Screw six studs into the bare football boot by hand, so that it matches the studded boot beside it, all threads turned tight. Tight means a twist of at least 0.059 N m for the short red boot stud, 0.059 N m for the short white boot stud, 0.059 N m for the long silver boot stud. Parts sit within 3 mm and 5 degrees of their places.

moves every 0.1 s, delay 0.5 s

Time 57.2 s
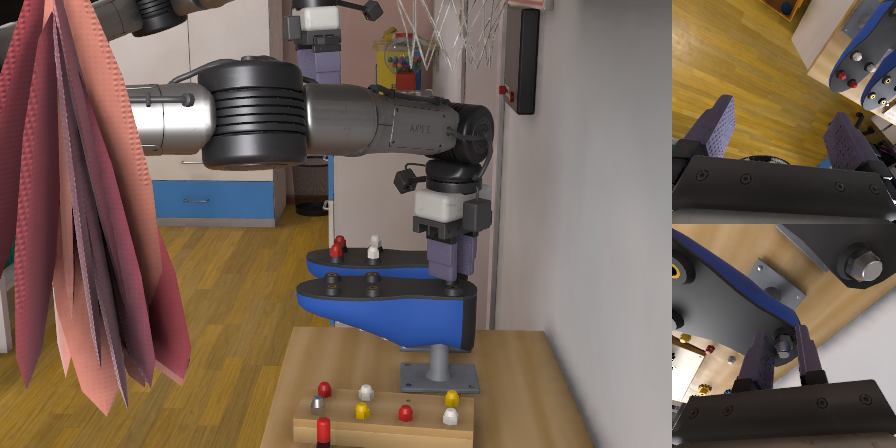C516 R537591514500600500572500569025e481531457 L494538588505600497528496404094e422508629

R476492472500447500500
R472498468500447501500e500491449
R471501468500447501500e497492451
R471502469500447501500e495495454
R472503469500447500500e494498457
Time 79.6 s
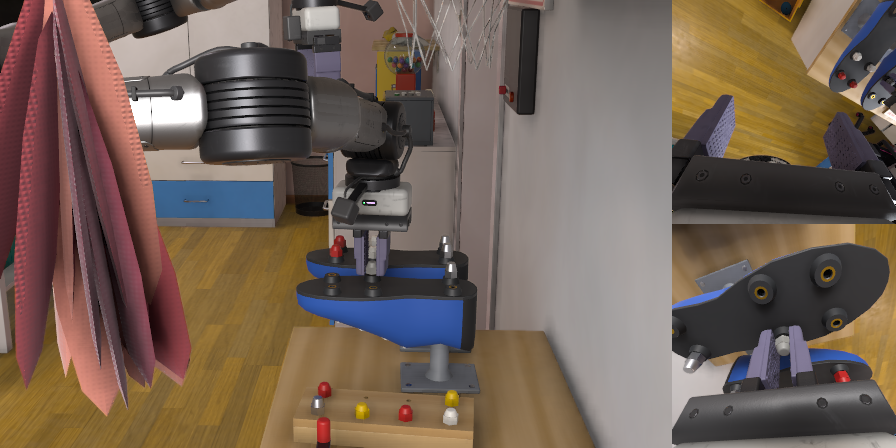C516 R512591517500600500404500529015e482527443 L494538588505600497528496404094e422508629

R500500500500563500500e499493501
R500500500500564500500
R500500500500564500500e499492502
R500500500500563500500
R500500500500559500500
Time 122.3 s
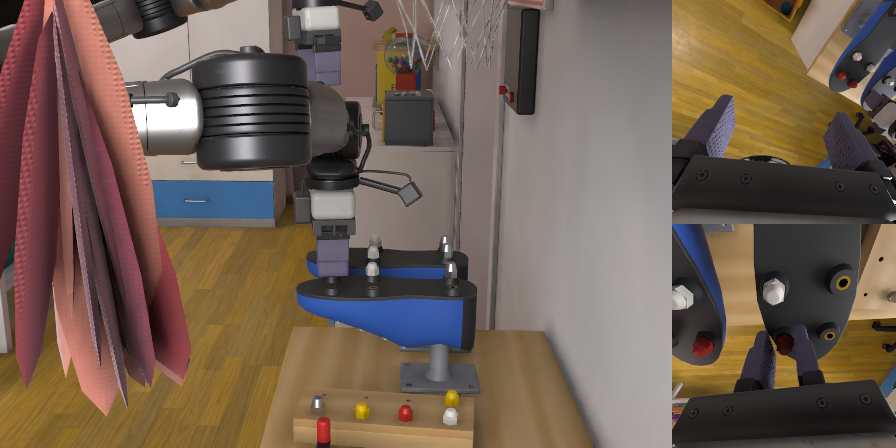C516 R499591517500600500529500404023e482528439 L494538588505600497528496404094e422508629

hold
R501500500500501500488
hold
R500500500
hold
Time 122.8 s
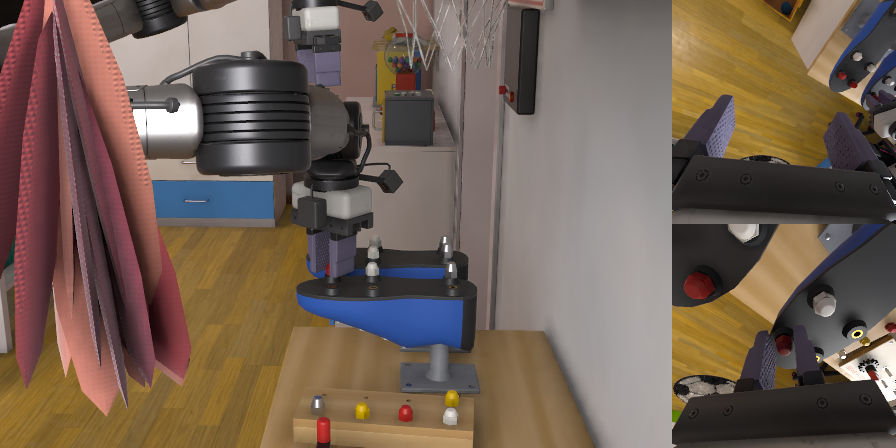C516 R499591517500600500577500436023e482529438 L493538588505600497528496404094e422508629

hold
hold
R500500499500504500500
R500500499500525500500e500497500
R500500499500547500500
R500500500500560500500e500496502
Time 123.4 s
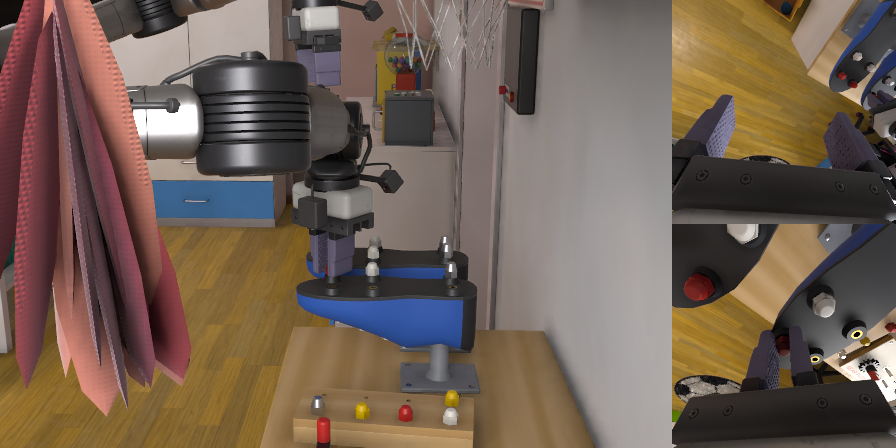C516 R499591517500600500576500435015e482529438 L494538588505600497528496404094e422508629

R500500500500563500500
R500500500500564500500e500496502
R500500500500564500500
R500500500500563500500e500497501
R500500501500563500500
R500500501500563500500e500496503
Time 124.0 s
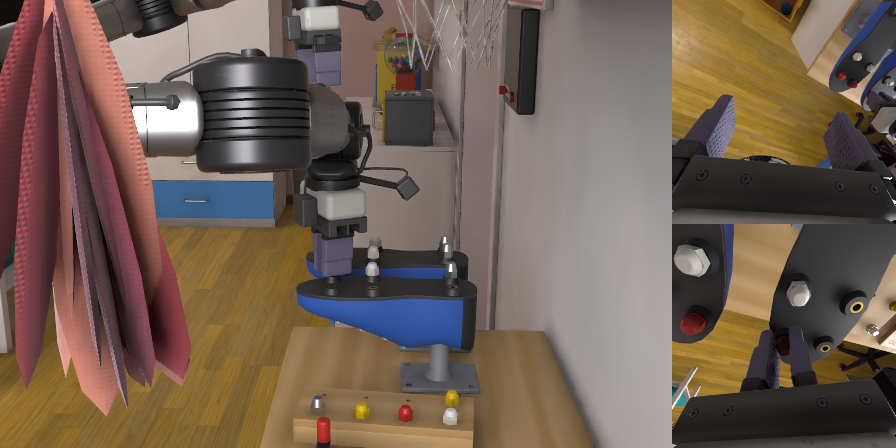C516 R499591517500600500520500402014e482528439 L494538588505600497528496404094e422508629

R500500501500564500500
R500500501500563500500e500496503
R500500501500563500500
R501500501500564500500e500496503
R501500502500564500500
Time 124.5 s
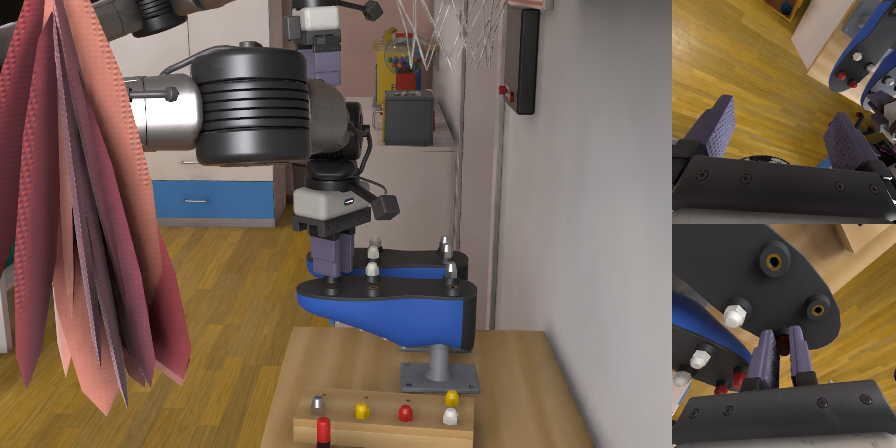C516 R499591517500600500421500439014e482526439 L494538588505600497528496404094e422508629

R501500501500564500500e500495503
R501500501500563500500
R502500501500563500500e499493501
R502500501500563500500
R502500501500564500500
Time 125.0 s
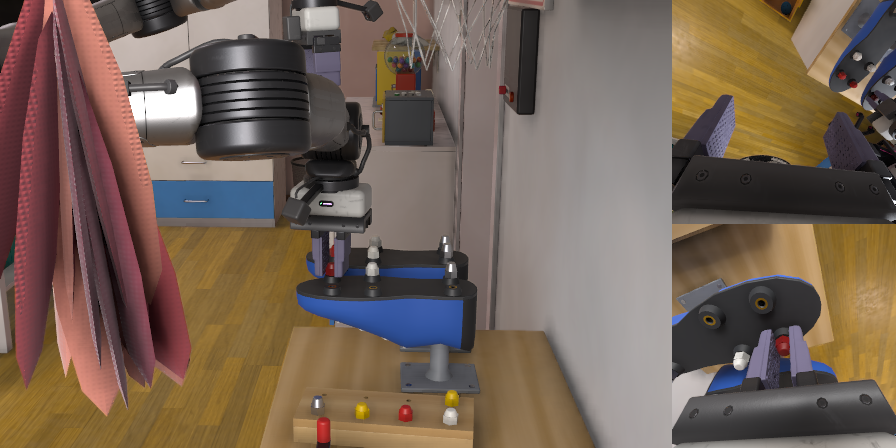C516 R499591517500600500410500545014e482525439 L493538588505600497528496404094e422508629

R502500501500564500500e499493501
R502500500500564500500
R502500500500562500500
R502500500500557500500e499493502
R502500500500547500500
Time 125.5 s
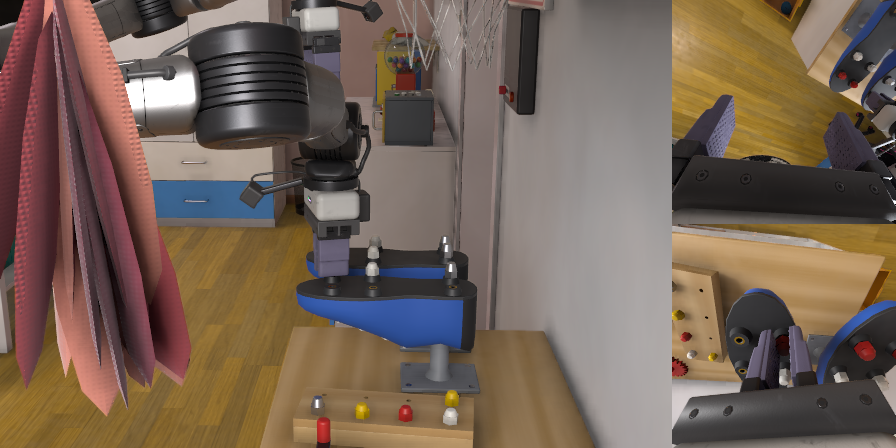C516 R498591517500600500500500600014e482522440 L493538588505600497528496404094e422508629

R501500499500529500500
hold
R501500499
hold
R501500499500500500510
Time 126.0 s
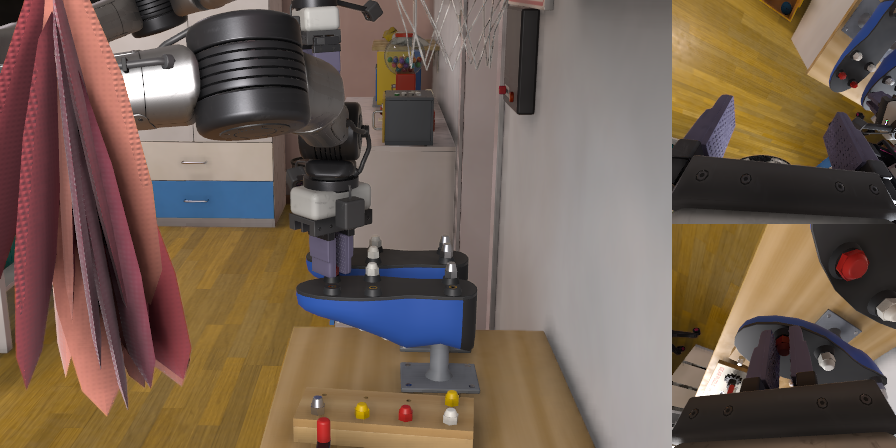C516 R499591517500600500587500549014e482519441 L493538588505600497528496404094e422508629

R501500499500500500508
hold
hold
R500500500500497500500
R500500501500482500500
R500500501500464500500
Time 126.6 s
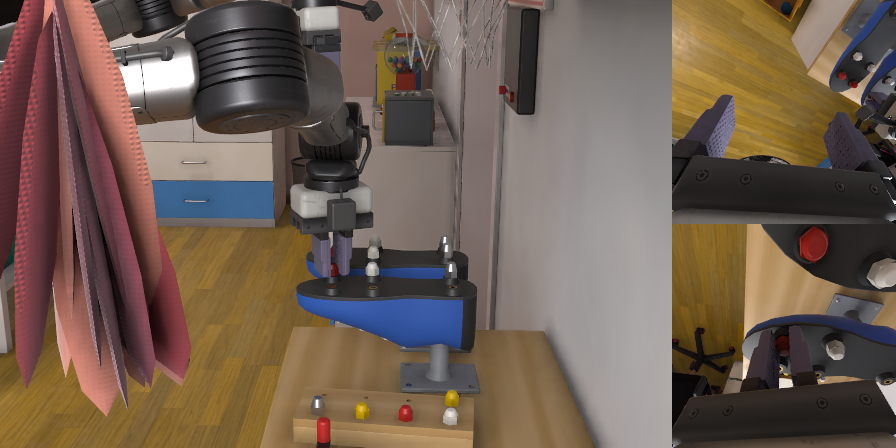C516 R499591517500600500594500533014e482519441 L493538588505600497528496404094e422508629

R500500500500449500500e501506499
R500500499500442500500
R500500500500438500500e500503497
R500501500500436500500
R500500500500436500500
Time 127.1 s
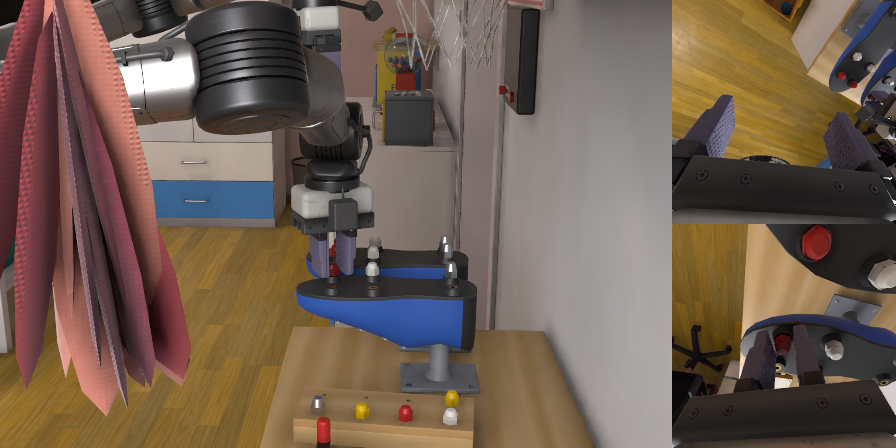C516 R499591517500600500588500548022e482520441 L493538588505600497528496404094e422508629

R500500500500436500500e500504497
R500500500500437500500
R500500501500437500500
R500500500500437500500e500503498
R500500500500437500500
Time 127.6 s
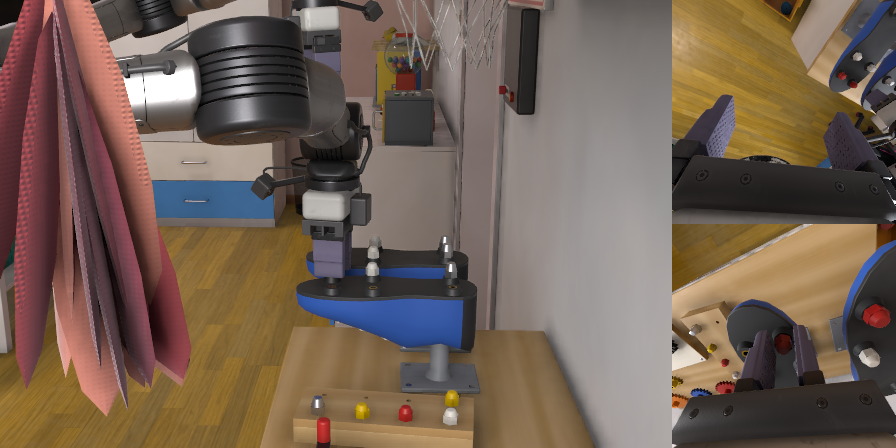C516 R499591517500600500502500600022e482523440 L494538588505600497528496404094e422508629

R500500500500436500500
R500500500500437500500e500503498
R500500500500436500500
R500500500500436500500e500501499
R500501500500437500500
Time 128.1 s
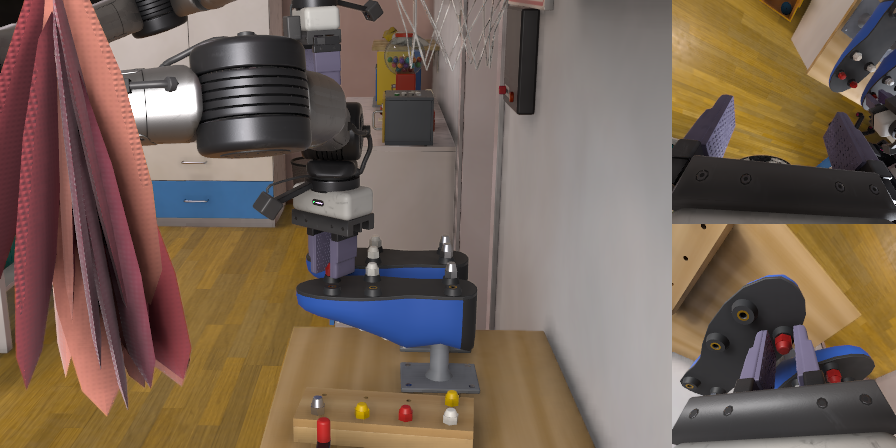C516 R499591517500600500411500546022e482525439 L494538588505600497528496404094e422508629

R500500500500437500500
R500500500500437500500e500501500
R500500500500436500500
R500500500500436500500
R500500500500437500500e500503499
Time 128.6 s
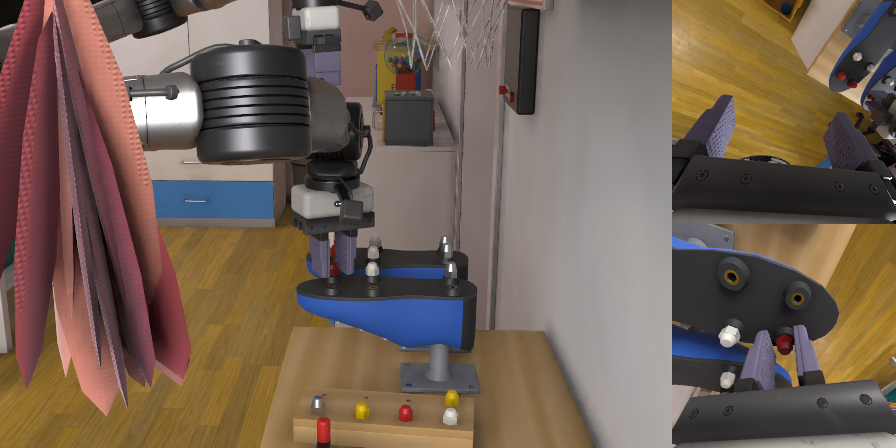C516 R499591517500600500420500440022e482527439 L494538588505600497528496404094e422508629

R500500500500437500500
R500500500500441500500
R500500500500461500500e500500500
R500499500500484500500
R500500500500497500500
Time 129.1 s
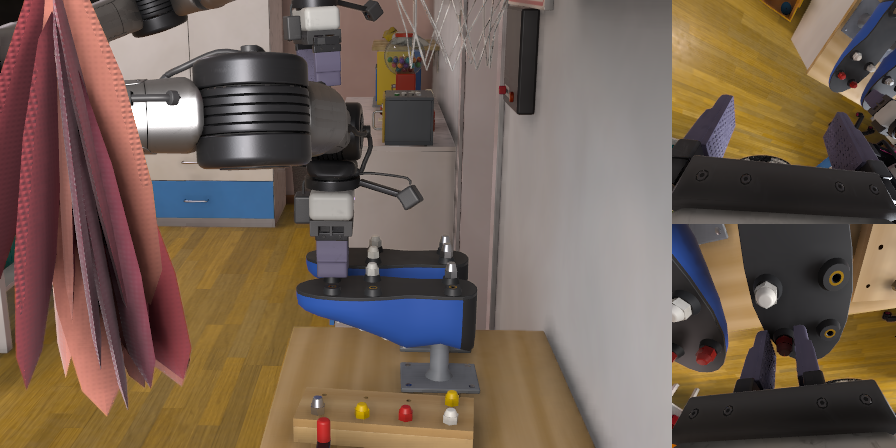C516 R499591517500600500507500400022e482528439 L494538588505600497528496404094e422508630

hold
R500500500500500500488
hold
hold
hold
